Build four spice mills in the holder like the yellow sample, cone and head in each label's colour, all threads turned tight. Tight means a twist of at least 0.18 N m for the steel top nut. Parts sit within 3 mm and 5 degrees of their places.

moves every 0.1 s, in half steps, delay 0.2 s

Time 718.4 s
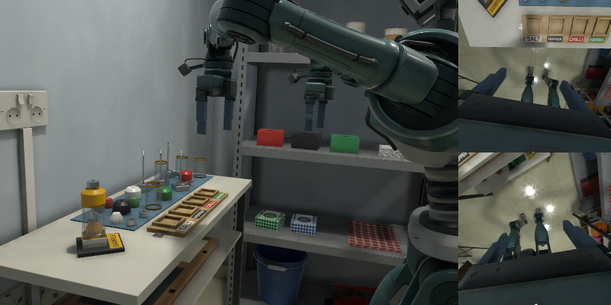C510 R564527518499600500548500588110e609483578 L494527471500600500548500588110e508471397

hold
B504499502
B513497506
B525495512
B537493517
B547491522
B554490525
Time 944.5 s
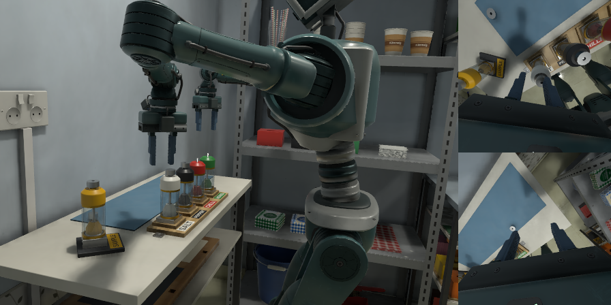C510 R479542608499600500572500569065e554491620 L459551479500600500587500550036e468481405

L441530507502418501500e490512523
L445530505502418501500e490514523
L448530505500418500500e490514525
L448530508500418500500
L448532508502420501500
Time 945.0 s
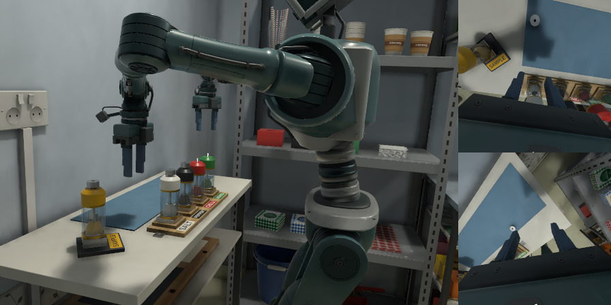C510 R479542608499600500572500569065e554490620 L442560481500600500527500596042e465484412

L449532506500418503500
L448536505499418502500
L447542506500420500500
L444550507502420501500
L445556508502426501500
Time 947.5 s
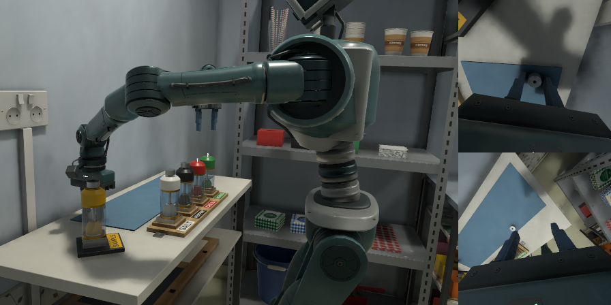C510 R479542608499600500572500569065e554491620 L415591485500600500410500543032e461504434

L500500500
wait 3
L512482507500490500500
L529464518500476500500
L548450530500456500500
L563444540500440500500
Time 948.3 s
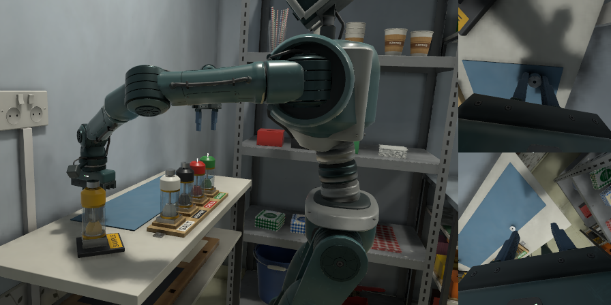C510 R479542608500600500572500569065e554491620 L416589485500600500408500540025e461503433

L568442543500426500500
L571446543501418498500e501448508
L569450542501416498500e503450512
L563454540500414500500
L562458538500414500500
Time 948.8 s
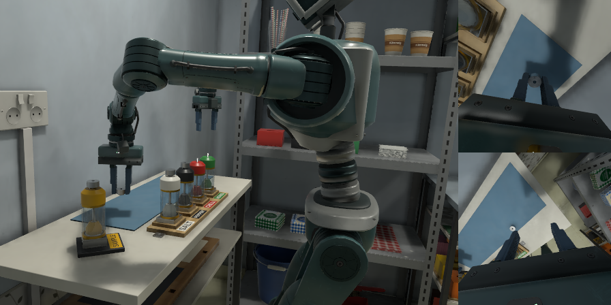C510 R479542608500600500572500569065e554491620 L433574495500600500402500482025e461490432

L562460538501414498500
L562460538503414500500
L562462538500414500500
L563462540500414500500e513458536
L566462542501416498500e516454538
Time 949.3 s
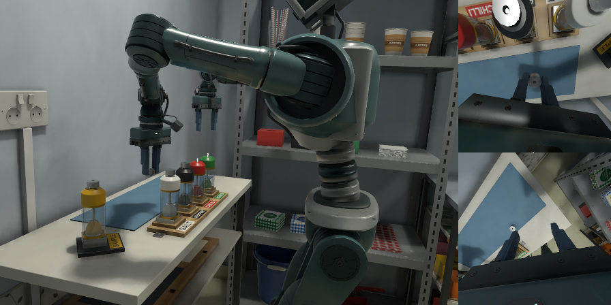C510 R479542608500600500572500569065e554490620 L450563506500600500445500416025e463479436

L572460544501414498500
L575462547500416500500
L577468548500426500500
L575476547501438498500
L557494535501456498500
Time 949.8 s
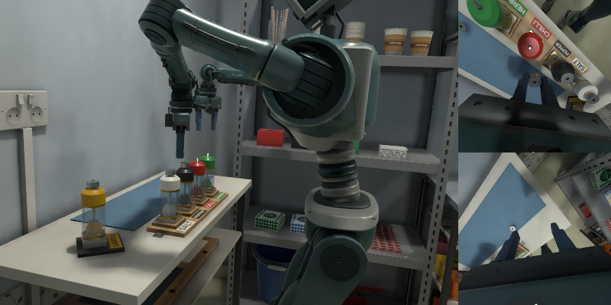C510 R479542608500600500572500569065e554490620 L470552517500600500523500403025e467467448

L535508520500474500500
L514510508500488500500
L503504502
hold
hold
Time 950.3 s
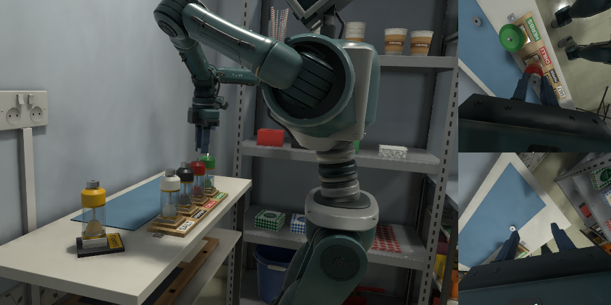C510 R479542608500600500572500569065e554490620 L483550525500600500556500417025e472463458

hold
L492502494
L485506490
L485508490
L491510493
L495508496
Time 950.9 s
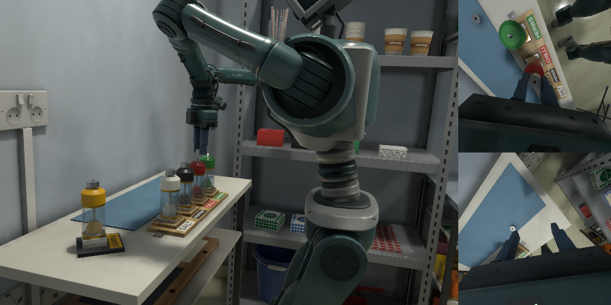C510 R479542608499600500572500569065e554490620 L481551524500600500556500417025e471463457

L498506499
L500506500
L500508500
L500508500
L500508500
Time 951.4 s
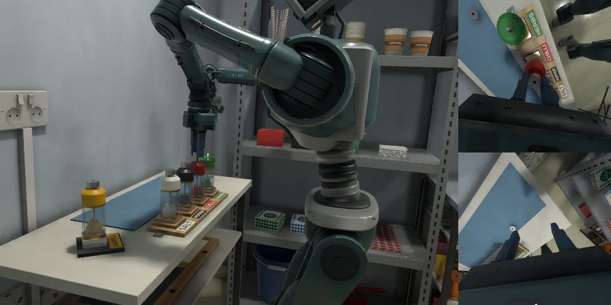C510 R479542608499600500572500569065e554490620 L480553523500600500556500417025e471464456

L500510500
L500510500
hold
L500502500
hold
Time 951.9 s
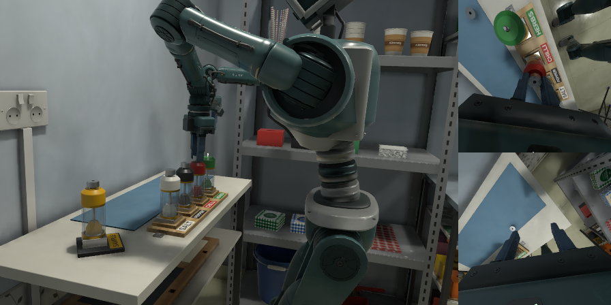C510 R479542608499600500572500569065e554490620 L480556523500600500556500417025e470466457

hold
L500502500500534500500
L500502500500572500500
L500502500500594500500
L497502500500604500500
L497502500500610500500
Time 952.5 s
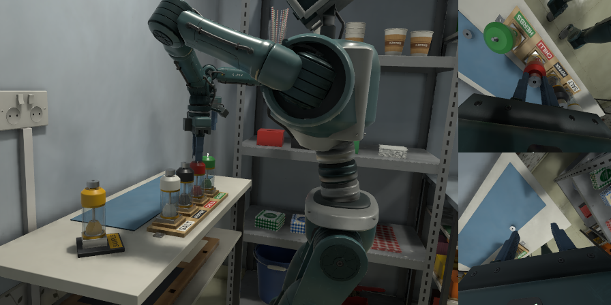C510 R479542608499600500572500569065e554490620 L480556523500600500524500403025e469467456

L499502502500610500500
L499504502499610502500e494516495
L499504502499610502500
L497504500500610500500
L497504500500612500500
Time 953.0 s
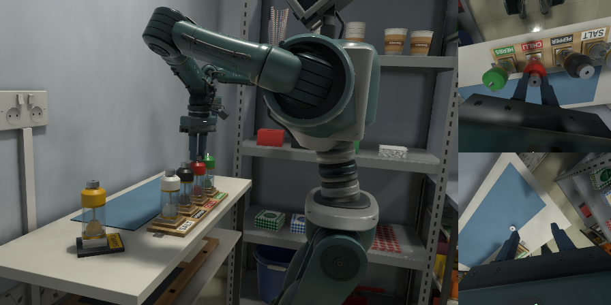C510 R479542607499600500572500569065e554490620 L480556523500600500429500430025e467473454

L498504499499612502500
L500504500499610502500
L499504502499610502500e497512500
L499504502500612500500
L499504502500612500500
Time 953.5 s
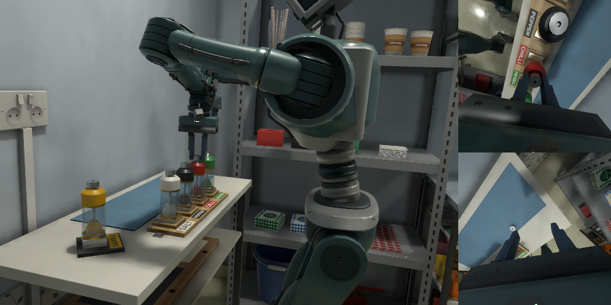C510 R479542608499600500572500569065e554491620 L480556523500600500403500526025e465478453

L499504502500610500500
L499504502499610502500
L500504500499610502500e498508499
L500504500500610500500
L498504499500612500500
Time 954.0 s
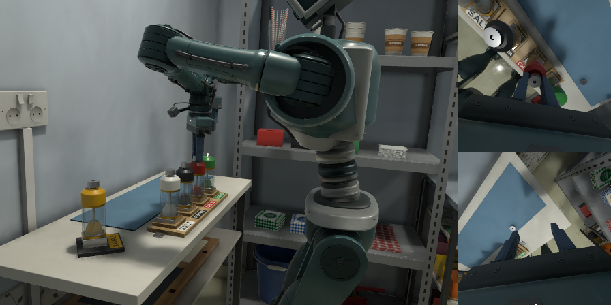C510 R479542608499600500572500569065e554490620 L480556524500600500474500597025e464482452

L500504500500612500500
L500504500500612500500
L500504500497612500500e498506499
L500504500497608500500
L500504500499600502500
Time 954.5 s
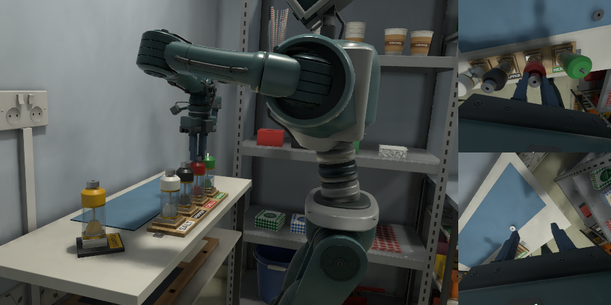C510 R479542608499600500572500569065e554491620 L480556523500600500571500571025e463485451

L498504499500584500500
L498504499500550500500
hold
hold
hold
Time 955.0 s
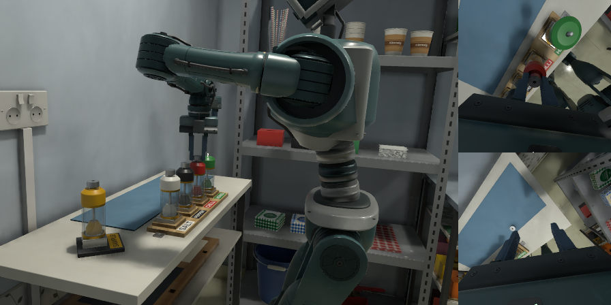C510 R479542608499600500572500569065e554490620 L480556523500600500600500508025e463486451

L500504500500500500511
hold
hold
hold
L500498500500482500500
L500498500500448500500
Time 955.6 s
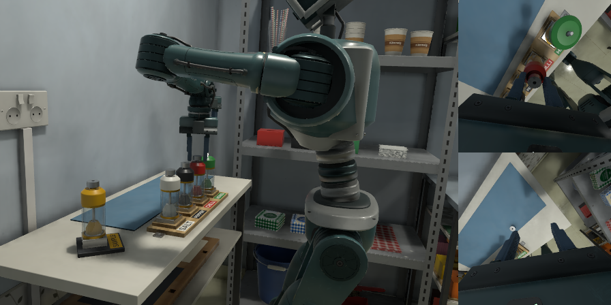C510 R479542608500600500572500569065e554490620 L480557523500600500600500508036e463487451

L499498502500418500500e502488501
L499500502500400500500
L500500500500394500500
L500500500500392500500
L500498500500390500500e503486502
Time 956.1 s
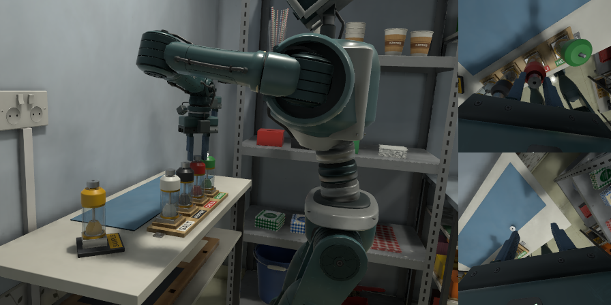C510 R479542608499600500572500569065e554490620 L480556524500600500580500560036e463485452

L500498500500390500500
L500500500503390500500
L500500500503390500500
L498500499500392500500
L500500500500390500500e503486505
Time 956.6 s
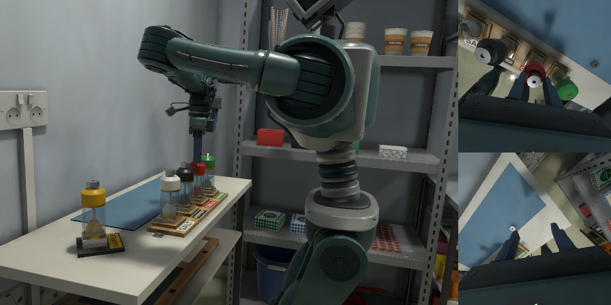C510 R479542608500600500572500569065e554491620 L480556524500600500488500599036e464482452

L502500501500390500500
L500500500500392500500
L497500500502390501500e504482501
L500500500503390500500
L501500498501390498500
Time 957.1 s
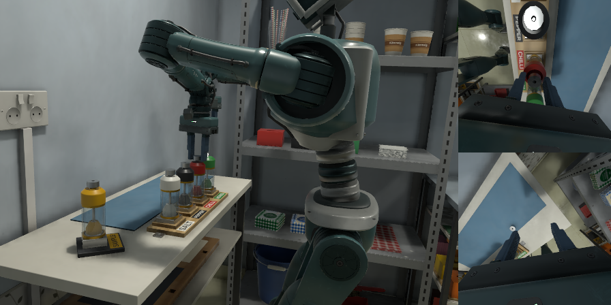C510 R479542608499600500572500569065e554490620 L480556523500600499408500540036e465479453

L500500500500390500500
L500500500500392500500e508480509
L500500500500392500500
L500500500500392500500
L500500500500390500500
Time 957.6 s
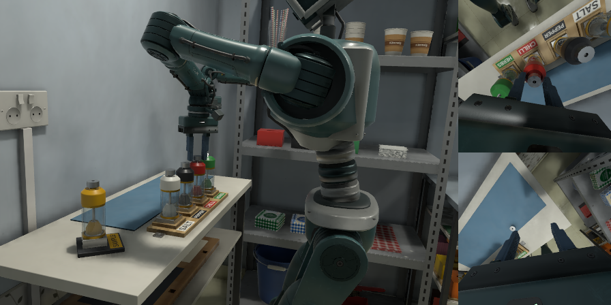C510 R479542608500600500572500569065e554491620 L480556523500600500420500440036e466475454

L500500500502390501500
L500500500502392501500e511474509
L502498501501398498500
L500500500501408498500
L498500499500432500500
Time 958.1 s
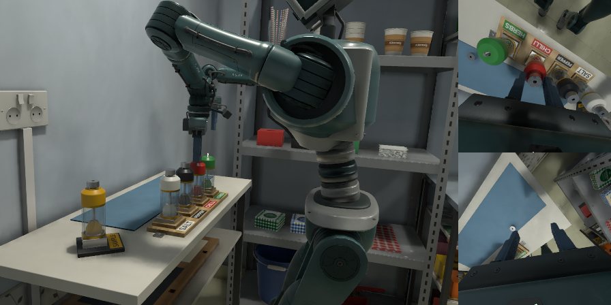C510 R479542608499600500572500569065e554490620 L480556523500600500511500401036e469469456

L500500500500468500500
hold
hold
L500500500500502500465
hold
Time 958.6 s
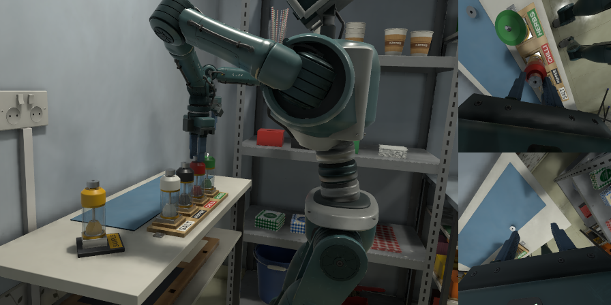C510 R479542608499600500572500569065e554490620 L480556523500600500557500418036e470466457

hold
hold
hold
hold
L500500500500522500500
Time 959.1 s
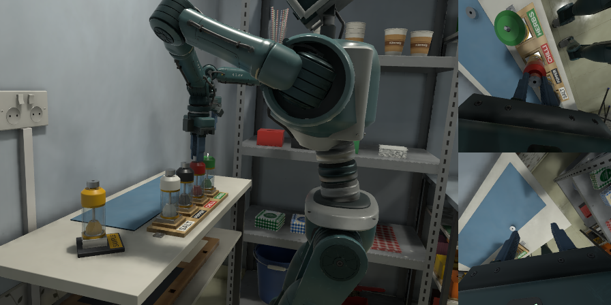C510 R479542608499600500572500569065e554490620 L480556523500600500557500418024e470466457

L500500500500560500500
L500500500499588502500
L500500500499602502500
L500500500500608500500
L498500499499608502500
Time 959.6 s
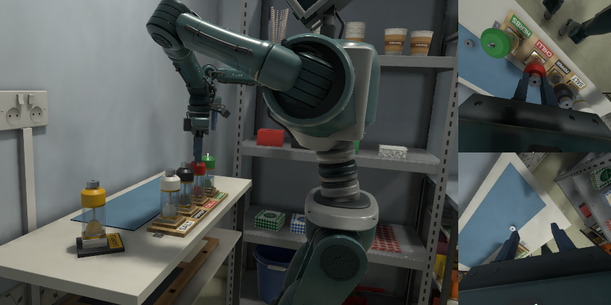C510 R479542608499600500572500569065e554490620 L480556523500600500510500401023e469469456

L500500500499610502500
L500500500499610502500
L498500499499610502500e497512498
L498500499499610502500
L498500499499610502500
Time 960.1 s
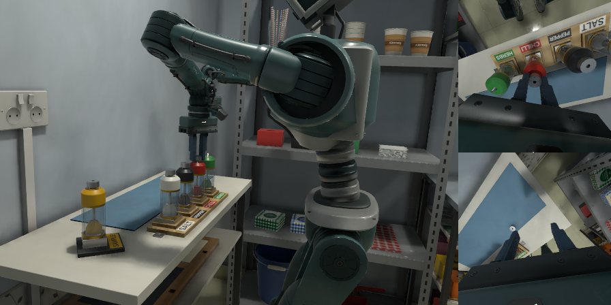C510 R479542608499600500572500569065e554490620 L480556523500600501420501441023e466475454

L497500500499610502500
L499500502499608502500
L499500502499610502500
L498502499500610503500e498506499
L498502499500610503500
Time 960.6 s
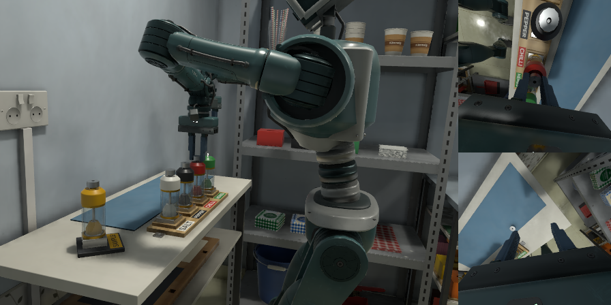C510 R479542608499600500572500569065e554491620 L480556523501600500408501540023e465480452

L497502500499610502500
L497502500499610502500
L499502502499608502500
L499502502500610503500
L499502502500610500500e498506499
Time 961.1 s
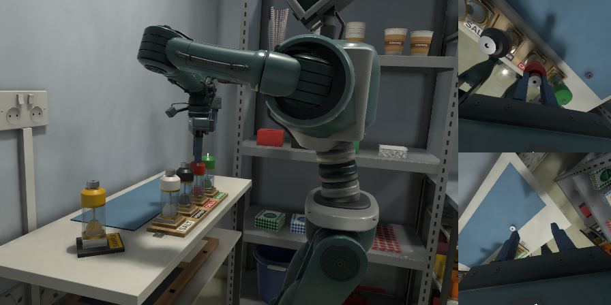C510 R479542608499600500572500569065e554491620 L480556523501600500489500599023e464483452

L500502500500610500500
L500502500499608502500
L500502500499608502500
L500502500499606502500
L498502499499600502500
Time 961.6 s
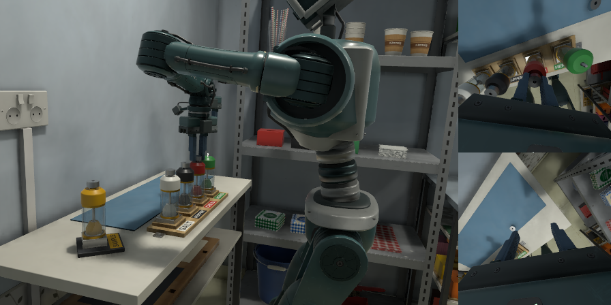C510 R479542608499600500572500569065e554490620 L480556523500600500580500560023e463485451

L497502500499574502500
L497502500499534502500
hold
hold
L497502500499500502513
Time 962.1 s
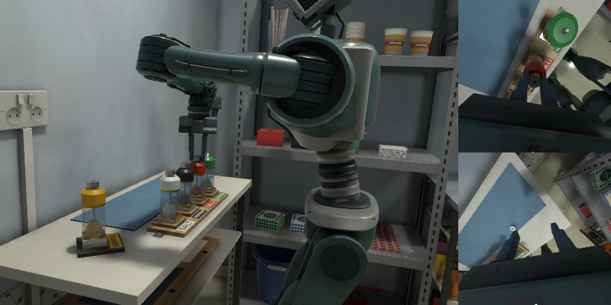C510 R479542608499600500572500569065e554490620 L480556523501600500600499500023e463487451

hold
L500502500
hold
L500498500502496501500
L500498500502474501500e502490501
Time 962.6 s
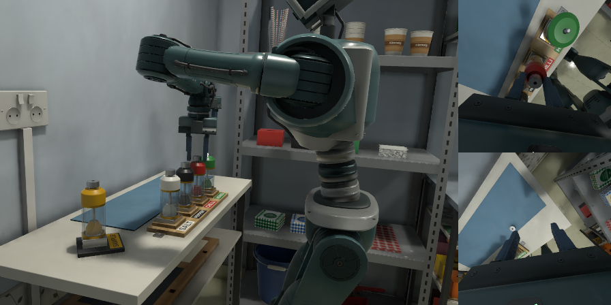C510 R479542608500600500572500569065e554490620 L480557523500600499600500500036e463487451

L500500500500446500500
L502500501501420498500
L502500501501400498500
L500500500500392500500
L500500500500392500500e502488501
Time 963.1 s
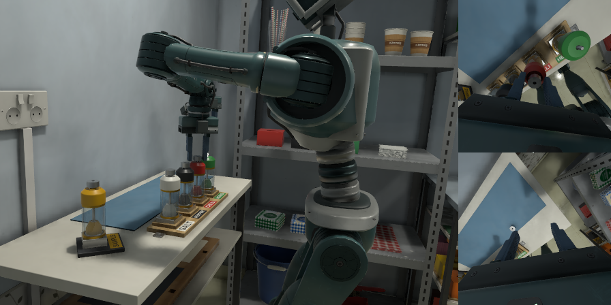C510 R479542608499600500572500569065e554491620 L480556524500600500589500546036e463486451

L500500500500392500500
L500498500500390500500
L500500500503390500500
L500500500503390500500e503486500
L500500500500390500500
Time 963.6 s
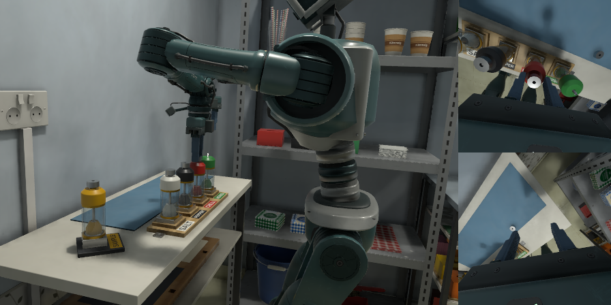C510 R479542608499600500572500569065e554490620 L480556524500600500505500600036e464484452

L500500500500390500500
L500500500500392500500
L500500500500392500500
L500500500502390501500e505482504
L500500500502390501500
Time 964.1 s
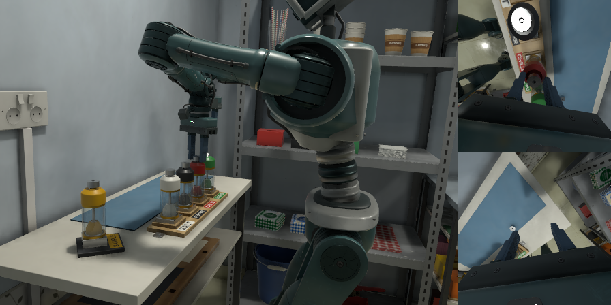C510 R479542608500600500572500569065e554491620 L480556523500600500416500554036e464481453

L500500500501390498500
L500500500501390498500
L500498500500390500500
L501500498500392500500e508478506
L500500500502392501500
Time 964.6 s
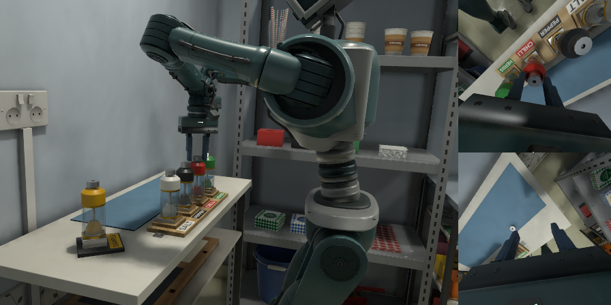C510 R479542608499600500572500569065e554491620 L480556523500600500411500454036e465477453

L500500500500392500500
L500500500500392500500
L500500500500390500500
L500500500501390498500
L500500500502394501500e513474510
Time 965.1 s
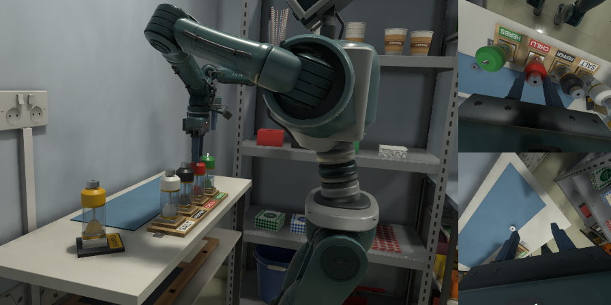C510 R479542608500600500572500569065e554491620 L480556523500600500495500400036e468472455

L500500500500412500500
L502498501500432500500
L500500500500462500500
hold
L500500500
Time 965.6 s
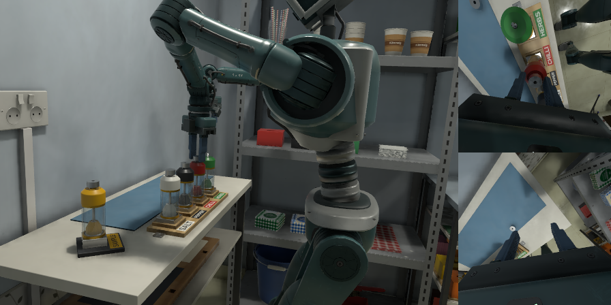C510 R479542608499600500572500569065e554491620 L480556524500600500569500428036e470466457

L500500500500500500464
L500500500
hold
hold
hold
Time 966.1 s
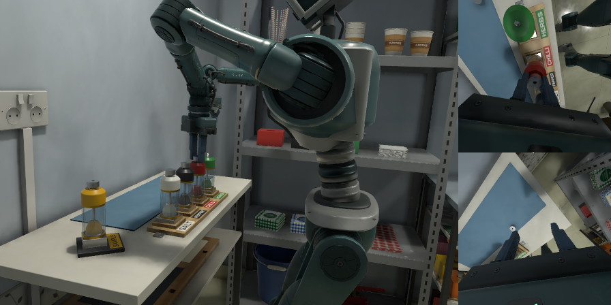C510 R479542608499600500572500569065e554491620 L480556523500600500571500429024e470466457

hold
L500500500500508500500
L500500500500546500500
L500500500500588500500
L500500500500606500500
L500500500500608500500
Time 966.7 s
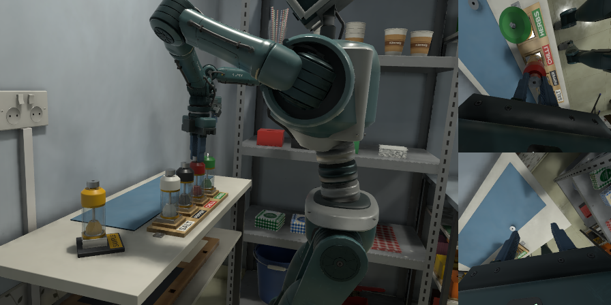C510 R479542608499600500572500569065e554491620 L480556523500600500559500419023e470467457

L500500500499610502500
L499500502499610502500
L497500500499610502500e494514495
L498500499500608500500
L498500499499608502500
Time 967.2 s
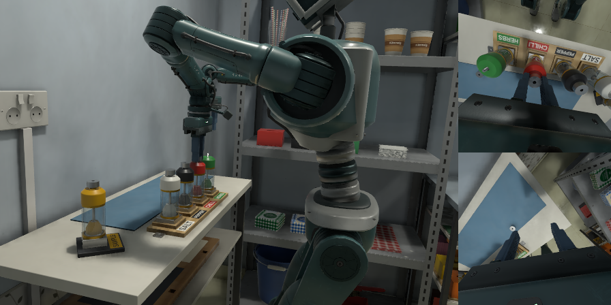C510 R479542608499600500572500569065e554491620 L480556523500600500461500408023e467473454

L500500500499610502500
L499500502499610502500
L497500500499608502500
L497500500499610502500e498508499
L498502499499610502500
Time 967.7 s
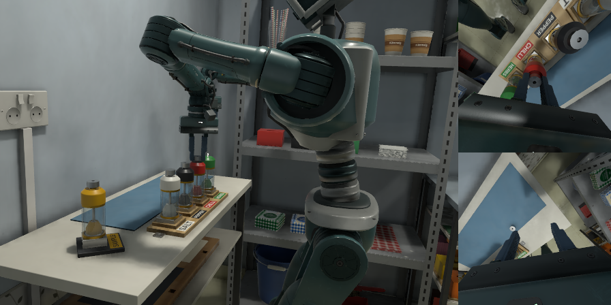C510 R479542608499600500572500569065e554490620 L480556523501600500401501487023e465478453

L498502499500610503500
L498500499500610503500
L499500502499608502500
L499500502499610502500
L499500502499610502500e498506499
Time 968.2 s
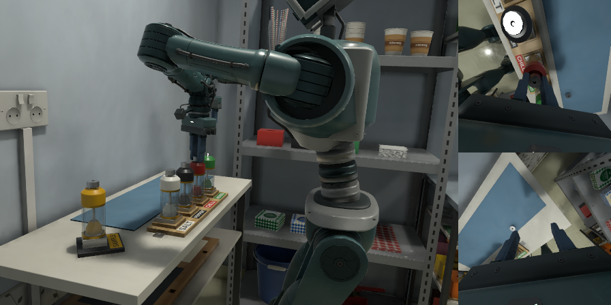C510 R479542608499600500572500569065e554491620 L480556523500600500439500579024e464482452

L500502500500610500500
L500502500500610500500
L500502500499610502500
L499502502499610502500e500500500
L498502499499610502500
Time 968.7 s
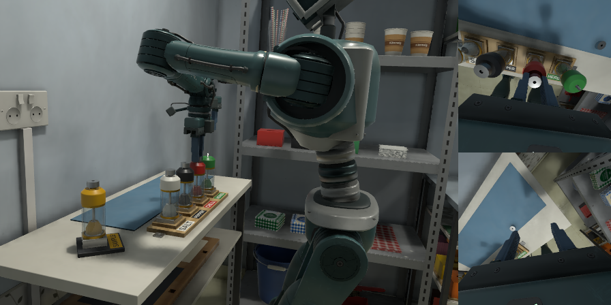C510 R479542608499600500572500569065e554490620 L480556523501600500538500592023e463485451

L498502499499608502500
L497502500499602502500
L499502502499564502500
hold
hold
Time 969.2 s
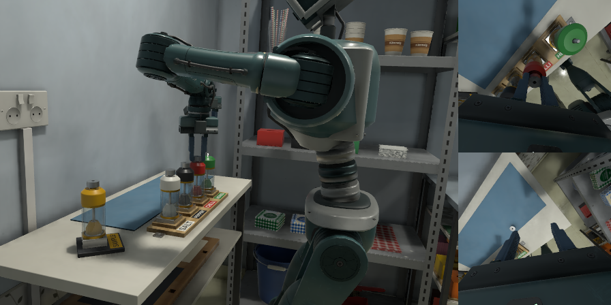C510 R479542608499600500572500569065e554491620 L480556523501600500599499516023e463487451

hold
L498502499500500503513
hold
hold
hold
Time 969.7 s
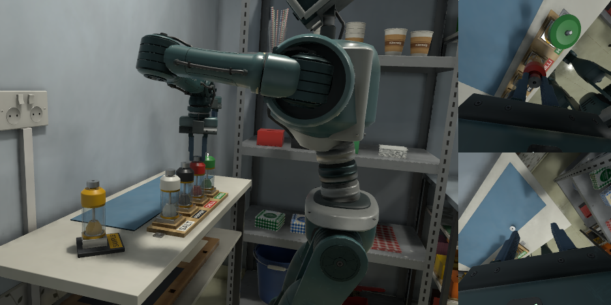C510 R479542608499600500572500569065e554491620 L480557523500600500600500506029e463487451

L502498501500484500500
L500498500500460500500
L500500500501432498500
L500500500501408498500
L500500500500396500500e502488501
